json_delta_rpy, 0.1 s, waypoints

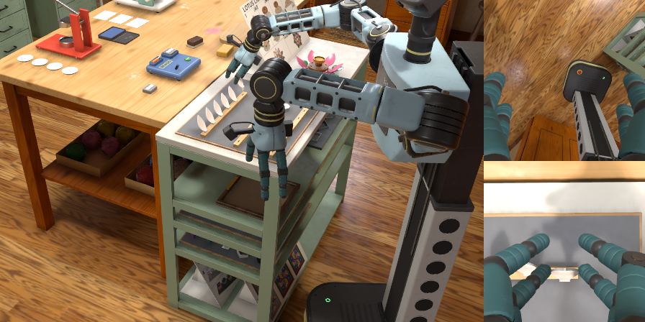R 507 -545 951, 38 -19 -91, -43 -91 1, 28, tips 19 -22 131, 19 22 131, -19 23 132, -19 -23 132. L 431 348 1190, 0 0 -100, 24 -97 0, 112, tips 19 66 131, 19 -66 131, -19 -66 131, -19 66 131. Base. Camera 491 1308 1918, -1 -81 -59, -100 -1 3

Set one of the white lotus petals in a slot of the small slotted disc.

{"right": {"position": {"x": 0.0, "y": 0.0, "z": 4.5}, "rotation": {"roll": 0.0, "pitch": 0.0, "yaw": 0.5}, "thumb": {"thumb_x": 0.0, "thumb_y": -0.2, "thumb_z": 0.1}, "index": {"index_x": 0.0, "index_y": 0.2, "index_z": 0.0}, "middle": {"middle_x": 0.0, "middle_y": -2.4, "middle_z": -0.3}, "ring": {"ring_x": 0.0, "ring_y": 2.5, "ring_z": -0.4}}, "left": {"position": {"x": -0.2, "y": -0.6, "z": 0.2}, "rotation": {"roll": 0.1, "pitch": 0.1, "yaw": -0.3}}, "base": {"forward": 0.0, "left": 0.1, "turn_left": 0.0}}
